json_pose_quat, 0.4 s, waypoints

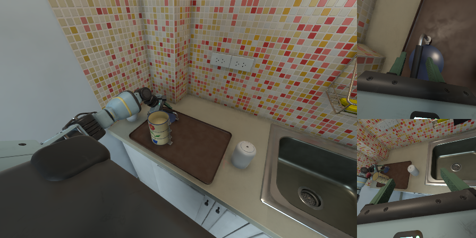R 362 -269 1271, 73 36 -58, 28 -93 -24, 110. L 652 437 880, 54 -36 -76, -84 -17 -51, 48. Base. Head 32 42. Camera 145 44 1392, 63 40 -67, 53 -85 0
{"right": {"position": [0.362, -0.269, 1.271], "rotation": [0.170, -0.887, -0.074, -0.423], "gripper": 0.110}, "left": {"position": [0.652, 0.437, 0.880], "rotation": [0.055, -0.684, 0.642, -0.342], "gripper": 0.048}, "base": [0.000, 0.000, 0.000], "head": [0.561, 0.732]}

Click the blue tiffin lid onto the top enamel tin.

{"left": {"gripper": 0.004}, "head": [0.560, 0.732]}
